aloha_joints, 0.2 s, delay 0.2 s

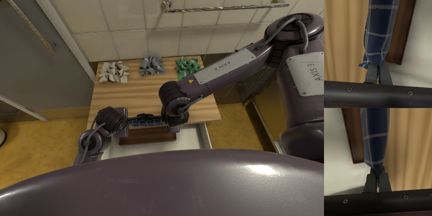R joints 91 22 -116 125 -72 -32 102, 357 -68 213, 32 0 -95, 95 0 32, 4. L joints -19 16 -20 133 -15 -92 -50, 362 128 213, 32 0 -95, -95 0 -32, 3. Torso joints 769. Base. Camera 119 -7 786, 47 -5 -88, -11 -99 0
[-0.336, 0.275, -0.352, 2.324, -0.258, -1.612, -0.873, 0.03, 1.595, 0.378, -2.022, 2.180, -1.255, -0.552, 1.778, 0.04, 0.769, 0.000, 0.000, 0.000]

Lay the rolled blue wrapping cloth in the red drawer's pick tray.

[-0.437, 0.636, -0.475, 2.435, -0.239, -1.440, -0.558, 0.00, 1.566, 0.189, -2.116, 2.246, -1.321, -0.671, 2.076, 0.00, 0.768, 0.000, 0.000, 0.000]
